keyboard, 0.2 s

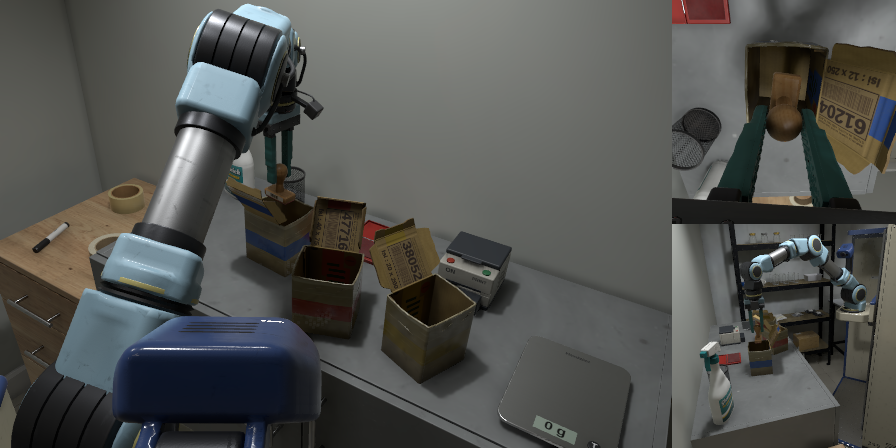R -93 496 996, 0 100 0, -62 0 -78, 30. Camera 696, 2 52 85, 100 -4 0

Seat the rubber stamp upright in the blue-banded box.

> a1 f3 x10
